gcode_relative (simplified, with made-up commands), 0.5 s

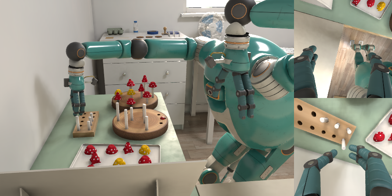R 710 -92 112, 11 3 -99, -25 97 0, 28, tips 0 -23 145, 12 22 146, -12 22 146. L 296 325 263, 0 0 -100, 0 -100 0, 126, tips 0 75 145, 12 -74 147, -12 -74 147. Base. Camera 677 874 528, -24 -90 -37, -96 27 -1

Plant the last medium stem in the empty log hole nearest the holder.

T1 G91 G1 X1.2 Y0.0 Z-16.5 A-0.6 B0.3 C-0.5 S20.0
T1 M100 (thumb) 0.0 3.8 0.0
T1 M100 (index) 0.0 -3.9 0.1
T1 M100 (middle) 0.0 -4.1 0.1
